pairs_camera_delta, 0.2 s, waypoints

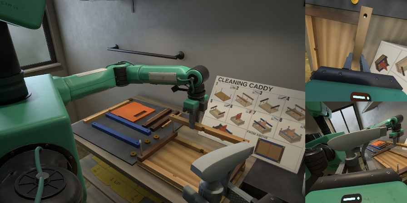R 83 141 344, -58 -30 76, 81 -12 58, 51. L 172 94 877, 3 91 42, 66 -33 67, 23. Base. Camera 585, -5 -91 -41

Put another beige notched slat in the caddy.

R: position x=+0 y=-1 z=+0 rotation rx=-0.1 ry=+0.0 rz=+0.0 grip=-5 | L: position x=+0 y=+6 z=+1 rotation rx=-0.5 ry=+0.0 rz=+0.2 grip=-23 | base forward=+0 left=+0 turn_left=+0.0
